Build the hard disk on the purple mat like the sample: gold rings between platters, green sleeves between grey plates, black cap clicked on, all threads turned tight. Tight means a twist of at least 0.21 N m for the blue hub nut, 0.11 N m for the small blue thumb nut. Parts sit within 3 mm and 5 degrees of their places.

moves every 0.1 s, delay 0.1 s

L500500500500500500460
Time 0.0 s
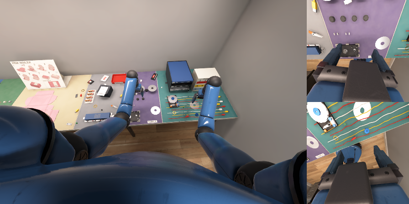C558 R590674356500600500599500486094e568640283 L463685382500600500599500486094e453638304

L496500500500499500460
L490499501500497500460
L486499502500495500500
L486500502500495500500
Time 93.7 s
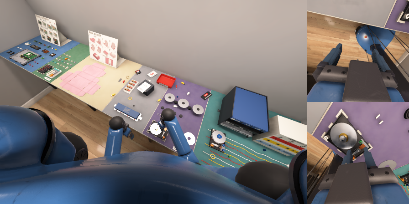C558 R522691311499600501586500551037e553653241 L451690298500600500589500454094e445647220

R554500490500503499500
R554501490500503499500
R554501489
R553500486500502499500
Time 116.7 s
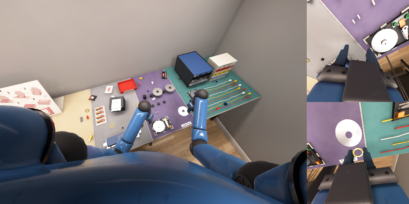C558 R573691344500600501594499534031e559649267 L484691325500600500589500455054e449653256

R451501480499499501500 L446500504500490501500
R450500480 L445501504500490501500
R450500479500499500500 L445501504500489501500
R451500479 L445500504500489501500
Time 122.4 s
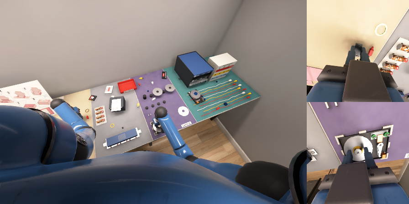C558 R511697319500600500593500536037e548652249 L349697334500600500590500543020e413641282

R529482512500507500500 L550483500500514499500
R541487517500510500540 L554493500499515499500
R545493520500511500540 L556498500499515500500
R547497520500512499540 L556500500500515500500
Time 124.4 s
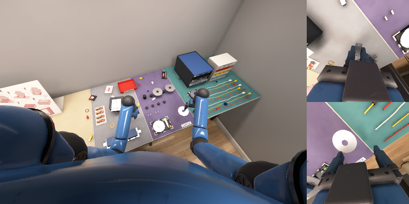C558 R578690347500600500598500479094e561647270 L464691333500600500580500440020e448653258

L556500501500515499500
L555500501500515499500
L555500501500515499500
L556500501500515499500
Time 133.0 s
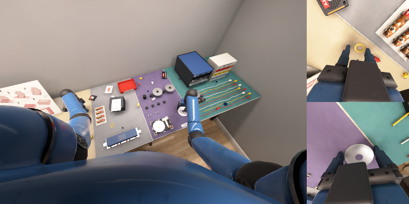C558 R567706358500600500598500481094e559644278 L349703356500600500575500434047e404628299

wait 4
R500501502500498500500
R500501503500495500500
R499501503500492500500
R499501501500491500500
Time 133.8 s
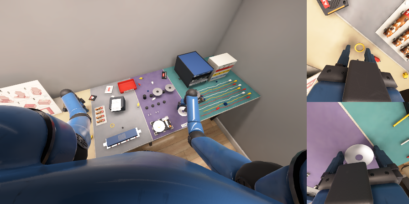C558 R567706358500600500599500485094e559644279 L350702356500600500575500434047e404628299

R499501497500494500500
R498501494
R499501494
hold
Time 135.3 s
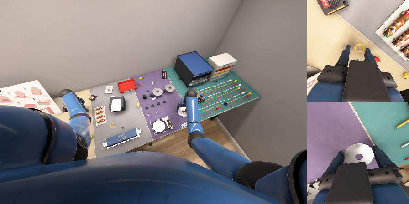C558 R566706357500600500600500493093e558644277 L349702356500600500575500434047e404628299

R494475496500502500500 L505507499
R484467489500506500500 L503505499
R472470481500510500500 L501503499
R463480475499513500500 L500504499
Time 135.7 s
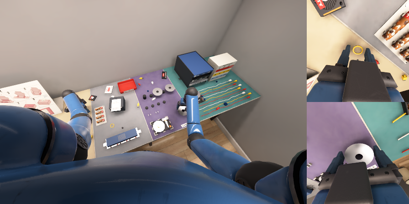C558 R563696354500600500599500489092e557646275 L351705355500600499576500434047e404629298

R458491472499514500500
R456497471500514500500
R456500470500514501500 L500502500
R456500470499514501500
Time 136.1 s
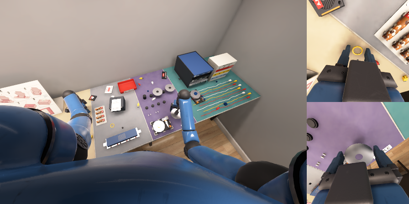C558 R546691343501600500595499469092e552649265 L351706355500600500575500434046e404628299

R455501471499514500500 L500502500500500499478
R455502471500514500500
R458505472500514501500 L500502500500500500500
R461510474500514501500
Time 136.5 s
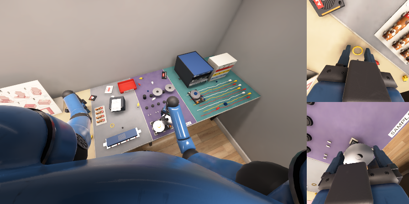C558 R526691330501600500586499450092e549651256 L351706356500600500575500434038e404628299

R470514481500510501500
R484516490
R495513497499501500500
R499506499 L500502499500500500490
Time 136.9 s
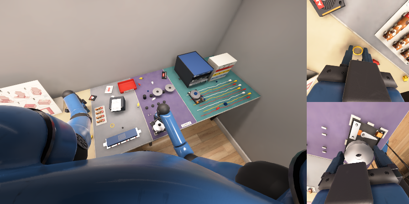C558 R514696322500600500578500438092e548652251 L351706356500600500575500434032e404628299

hold
hold
hold
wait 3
R499502501501500501500
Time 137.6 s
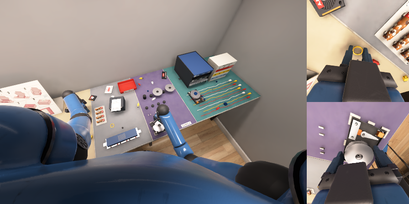C558 R514698321500600500578499438092e548652251 L351706355500600500575500434032e404628299

R498505502
R499505501
R499503500
R500504500
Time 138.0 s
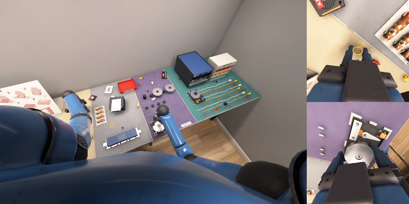C558 R513700322499600500578501438092e548652251 L351706355500600500575500434032e404628299

R500505500
R500505500
R500504500
hold
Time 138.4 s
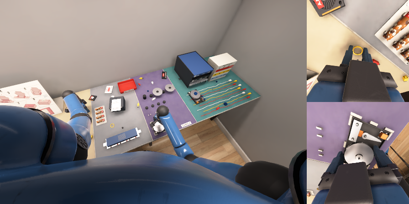C558 R513702322500600500578501438092e548652250 L351706355500600500575500434032e404628299

R499501500
hold
hold
R500500500500500500510
hold
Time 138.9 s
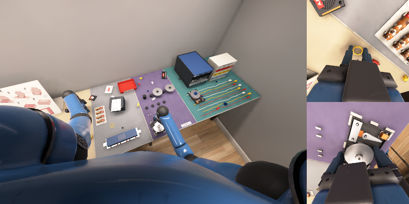C558 R513702322500600500578501438092e548652250 L351706355500600500575500434032e404628299

R500500501 L501500499
R501498502 L501490499
R502494503 L503479499
R502489503 L513470495
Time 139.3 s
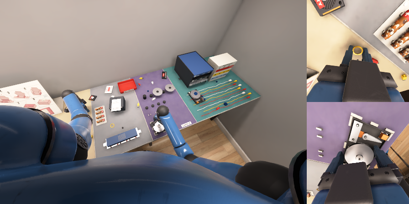C558 R514702322500600500578500438094e548652250 L351703355500600500575500434032e405629298

R502485501 L527468488
R507481502500498500500 L540475483
R514479504500495500500 L548486480
R525483509500491500500 L551495478499499499500
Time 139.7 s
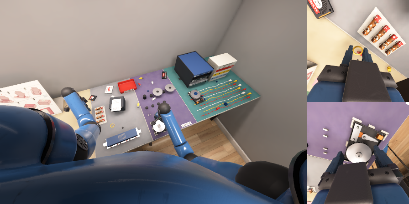C558 R517693324499600501580501441094e548652252 L367691348499600500575501434032e419642288

R536489515500486500500 L552499478
R543494517500483500500 L552501479
R544497517500483499500 L553501479
R544499517500483499500 L553500480
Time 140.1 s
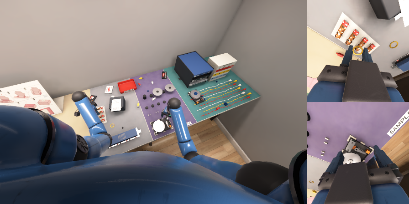C558 R534690331499600500592501461094e551652255 L390691339500600500576500435032e433650274

R544500517500483499500 L553500481
R544500517500483500500 L553501482500499499500
R542500516500484500500 L554501483
R534500513500487499500 L554500485
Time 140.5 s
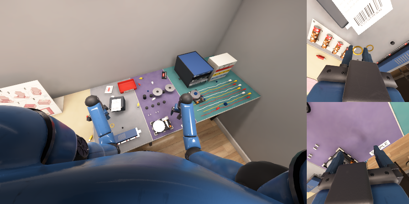C558 R551690337499600500598501482094e553651259 L410691332500600500577500436032e442653264

R524500510501490499500 L554500486
R513500505 L554500487
L555501488
R500499500 L555501489500499499500
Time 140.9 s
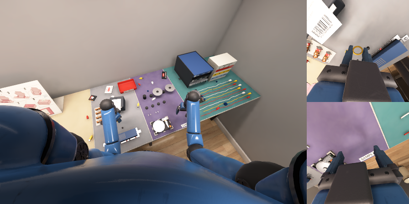C558 R560690341499600500600501494094e556650263 L433691326500600500577500436032e448653251

L555500490
L556500492
L556501494
L556501495
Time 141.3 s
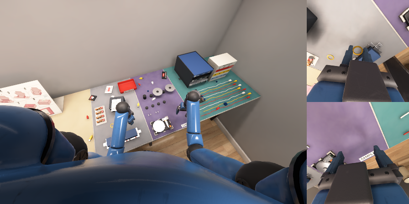C558 R560690341500600501600501494094e556650263 L457691322500600500577500436032e447653246

L556500496500499499500
L557500496
L557500497
L557501498
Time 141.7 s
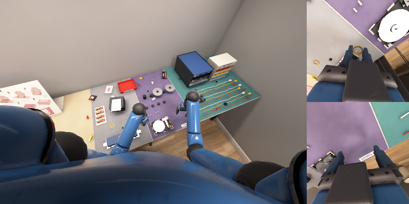C558 R560690341500600501600500494094e556650263 L482691319500600500578500437032e446653250

L557502499
L553508499
L548515499
L532517499500499499500
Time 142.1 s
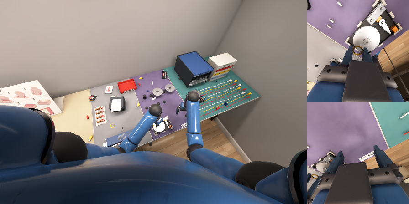C558 R560690341500600501600500494094e556650263 L505693319500600500578500437032e452653259

L515516499
L504511500
hold
hold
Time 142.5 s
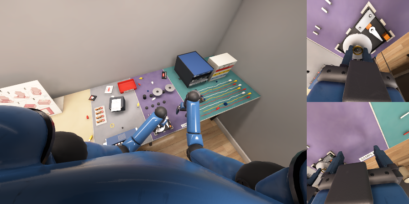C558 R560690341500600501600501494094e556650263 L511699318501600500578500438032e456653262

L501500500
L501500500
hold
hold
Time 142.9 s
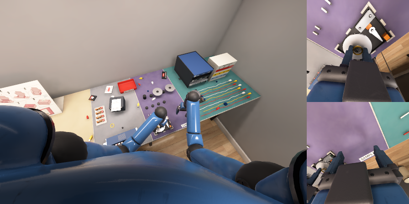C558 R560690341499600501600501494094e556650263 L511699318500600500578500438032e456653262

L500500500
L500502500499500501500
L500505500
L500507500
L500506500
